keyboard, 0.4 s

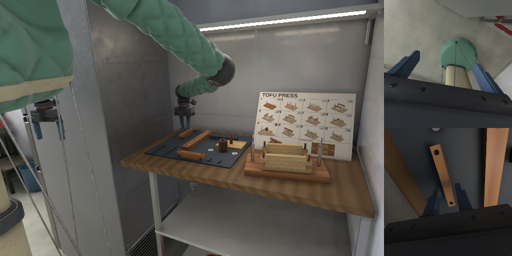R -59 397 1361, 0 100 0, 87 0 -49, 30. L -623 301 990, 0 100 0, 96 0 -26, 110. Base. Camera 1265, -2 28 96, 100 5 0

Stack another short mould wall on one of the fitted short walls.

R> a1 f1 w2 L> s1
